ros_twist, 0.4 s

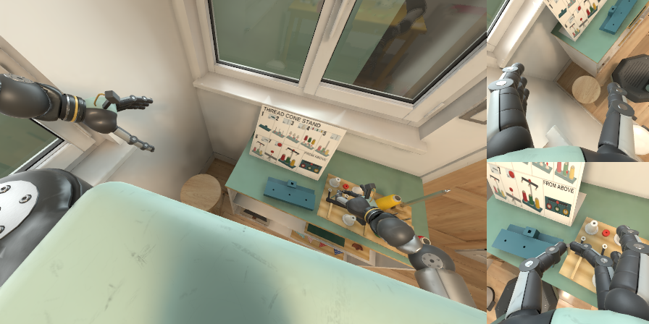R 468 -293 195, 69 27 -68, 36 -93 0, 3, tips 0 -11 145, 23 80 144, 0 10 147, -23 80 144. L 353 421 463, 56 -36 -75, -80 -49 -36, 126, tips 0 76 145, 23 -74 147, 0 -74 147, -23 -74 147. Base. Camera 115 22 837, 48 16 -86, 32 -95 0

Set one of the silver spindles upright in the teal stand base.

right_twist: {linear: {x: -0.008, y: 0.230, z: -0.043}, angular: {x: 0.00, y: 0.01, z: 0.21}}
right_gripper: {position: 0.000}
right_thumb: {thumb_x: 0.000, thumb_y: 0.000, thumb_z: 0.000}
right_index: {index_x: 0.000, index_y: 0.000, index_z: 0.000}
right_middle: {middle_x: 0.000, middle_y: 0.000, middle_z: 0.000}
right_ring: {ring_x: 0.000, ring_y: 0.000, ring_z: 0.000}
left_twist: {linear: {x: 0.000, y: 0.001, z: 0.000}, angular: {x: 0.00, y: 0.00, z: 0.00}}
left_gripper: {position: 0.126}
left_thumb: {thumb_x: 0.000, thumb_y: 0.000, thumb_z: 0.000}
left_index: {index_x: 0.000, index_y: 0.000, index_z: 0.000}
left_middle: {middle_x: 0.000, middle_y: 0.000, middle_z: 0.000}
left_ring: {ring_x: 0.000, ring_y: 0.000, ring_z: 0.000}
cmd_vel: {linear: {x: 0.000, y: 0.000}, angular: {z: 0.000}}
